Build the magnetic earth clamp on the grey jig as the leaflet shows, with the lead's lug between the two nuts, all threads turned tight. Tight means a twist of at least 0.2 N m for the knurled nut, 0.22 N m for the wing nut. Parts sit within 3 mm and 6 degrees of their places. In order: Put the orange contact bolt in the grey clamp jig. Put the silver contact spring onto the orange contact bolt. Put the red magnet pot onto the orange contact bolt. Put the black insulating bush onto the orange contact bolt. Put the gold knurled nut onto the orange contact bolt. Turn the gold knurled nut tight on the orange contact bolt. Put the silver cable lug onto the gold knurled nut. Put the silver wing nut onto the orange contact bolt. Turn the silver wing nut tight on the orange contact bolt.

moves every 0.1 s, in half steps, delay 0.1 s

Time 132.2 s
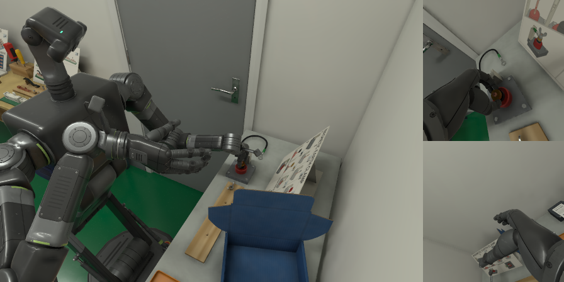C541 R484601363576513563562514423096t515488623i521606624m504606625r487607622l472604602e410635293 L529724466500600500458500409022t515472624i524435625m507436626r490460566l479461560e451699476

Lt500495498i500501499m499502498r500500499l500499499
Lt501490497i499503499m499504498r500500497l501500497
L499498498t501489497i499505499l501500497
Lm500505498r500500497l501499497
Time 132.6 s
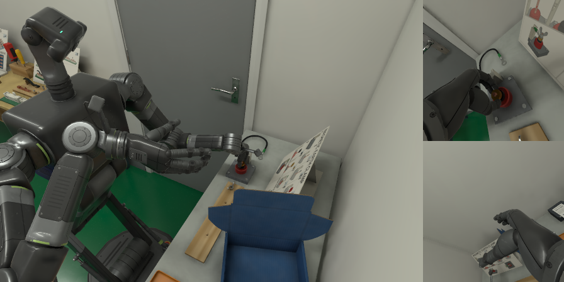C541 R484601363576513563562514423096t515488623i521606624m504606625r487607622l472604602e410635293 L529724466499600500458500409021t515472624i524435625m506437625r490460565l478461559e451699476

L497496499500502500500i499506499r500500497l501499497
L497496499500518500500
L498498501499540498500t500491498m500505498r500500497l500500498
L498498501499568498500e470494576
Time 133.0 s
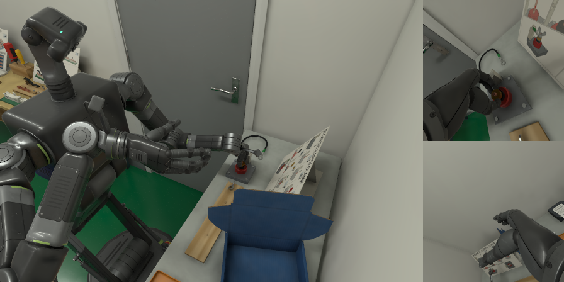C541 R484601363576513563562514423096t515488623i521606624m504606625r487607622l472604602e410635293 L529724465499600500455500411019t515471624i523435625m506437625r490460561l479460555e451699477

L498498501500594500500r500499497l500500498
L498498501498608501500
L498498501498612501500
L498498501498614501500r500499499l500499499e479440622
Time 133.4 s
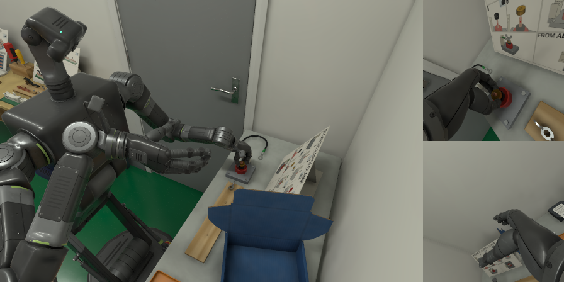C541 R484600364576513563562514423096t515488623i521606624m504606625r487607622l472604602e410635293 L529724466499600501414500449019t515471624i523435625m506437625r490459558l479460553e444696494

L497498499497614499500
L497498499497614499500
L499498498497612499500r500499499l500499499
L499498498498608501500
